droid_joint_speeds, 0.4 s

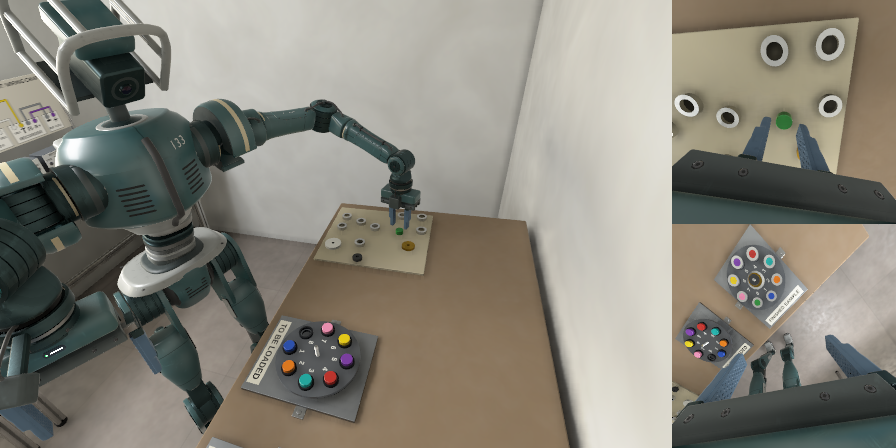R joints 105 52 -89 94 -79 102 -126, 476 -271 1165, 0 0 -100, -18 -98 0, 110. L joints 37 83 -55 85 86 -72 -83, 376 547 908, 0 -1 -100, 99 11 0, 36. Torso joints 474. Base. Camera 866 -233 1542, -58 59 -56, 75 66 -9

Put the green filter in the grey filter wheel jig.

[0.00, 0.00, 0.00, 0.00, 0.00, 0.00, 0.00, 0.00, 0.00, -0.01, 0.00, -0.01, -0.01, 0.00, 0.01, 0.67, 0.000, 0.000, 0.000, 0.000]
